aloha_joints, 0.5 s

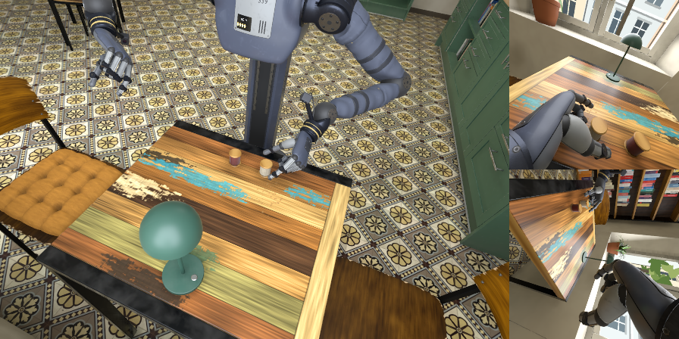R joints 85 83 -91 128 83 -25 -61, 506 -241 967, 79 0 -62, 0 100 0, 48, tips 15 4 125, 15 90 125, 6 44 74, -10 40 65, -22 39 59. L joints -26 51 -12 133 1 -31 108, 419 199 807, 40 -72 -56, -88 -48 0, 58, tips 15 3 125, 15 -95 126, 6 -44 72, -10 -40 63, -22 -39 57. Torso joints 630. Camera 960 320 1374, -65 -20 -74, -38 92 9
[-0.452, 0.887, -0.203, 2.313, 0.019, -0.540, 1.883, 0.60, 0.015, 0.003, 0.125, 0.015, -0.095, 0.126, 0.006, -0.044, 0.072, -0.010, -0.040, 0.063, -0.022, -0.039, 0.057, 1.483, 1.450, -1.589, 2.234, 1.441, -0.436, -1.065, 0.50, 0.015, 0.004, 0.125, 0.015, 0.090, 0.125, 0.006, 0.044, 0.074, -0.010, 0.040, 0.065, -0.022, 0.039, 0.059, 0.630]

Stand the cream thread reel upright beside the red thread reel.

[-0.886, 1.084, 0.334, 2.470, 0.223, -0.471, 1.956, 0.65, 0.015, 0.006, 0.125, 0.015, -0.100, 0.126, 0.006, -0.043, 0.074, -0.009, -0.040, 0.065, -0.022, -0.040, 0.059, 1.483, 1.451, -1.589, 2.235, 1.442, -0.436, -1.067, 0.50, 0.015, 0.004, 0.125, 0.015, 0.090, 0.125, 0.006, 0.043, 0.074, -0.010, 0.040, 0.065, -0.021, 0.040, 0.059, 0.630]
